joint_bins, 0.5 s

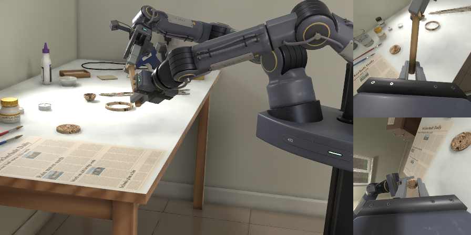R joints 105 67 107 92 138 -62 11, 437 -476 202, 69 50 -52, -13 -63 -77, 27. L joints -39 79 7 48 36 39 80, 484 -386 126, -6 -82 -57, -93 26 -27, 15. Torso joints 432. Camera 1366 626 463, -69 -67 -28, -71 71 5

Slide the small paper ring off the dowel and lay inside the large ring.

129 128 129 127 128 127 130 0 128 128 128 128 128 128 128 0 128
